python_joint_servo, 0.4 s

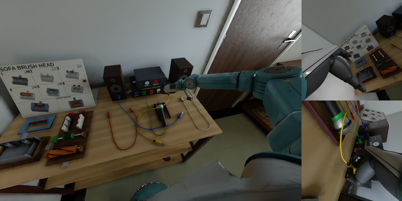R joints 89 62 -107 86 90 -15 -52, 607 -357 36, 48 -24 -84, 45 89 1, 2, tips 17 34 106, 22 57 109, 7 45 63. L joints 102 73 -39 113 88 -109 36, 417 379 418, 0 0 -100, -100 0 0, 96, tips 15 12 123, 21 -106 124, 4 -106 125. Torso joints 256. Base. Head -23 47. Camera 161 -31 530, 63 -27 -73, -39 -92 0
right.servo_j([1.555, 1.078, -1.875, 1.508, 1.577, -0.262, -0.899])
right.gripper.move(0.002)
right.move_thumb(0.017, 0.034, 0.106)
right.move_index(0.022, 0.057, 0.109)
right.move_middle(0.007, 0.045, 0.063)
left.servo_j([1.781, 1.277, -0.684, 1.980, 1.532, -1.909, 0.620])
left.gripper.move(0.096)
left.move_thumb(0.015, 0.012, 0.123)
left.move_index(0.021, -0.106, 0.124)
left.move_middle(0.004, -0.106, 0.125)
torso.move(0.256)
base.move(0.000, 0.000, 0.000)
head.move(-0.405, 0.821)

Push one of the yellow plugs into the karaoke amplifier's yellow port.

right.servo_j([1.550, 1.066, -1.864, 1.485, 1.612, -0.268, -0.935])
right.gripper.move(0.000)
right.move_thumb(0.017, 0.045, 0.100)
right.move_index(0.021, 0.045, 0.102)
right.move_middle(0.007, 0.044, 0.063)
left.servo_j([1.781, 1.275, -0.685, 1.978, 1.530, -1.909, 0.620])
head.move(-0.402, 0.820)
